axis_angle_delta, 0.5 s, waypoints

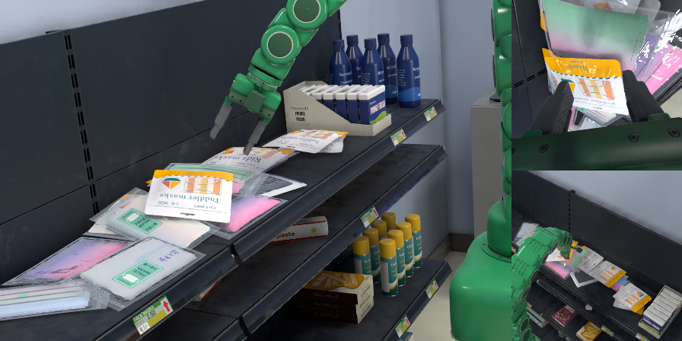R 590 164 141, 48 28 -83, -71 -44 -55, 63. Camera -266 1478 521, 50 -82 -27, -86 -50 -10

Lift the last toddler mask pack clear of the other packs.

position: -0.7 4.5 0.0; rotation: 0.14 0.11 0.98 3.1
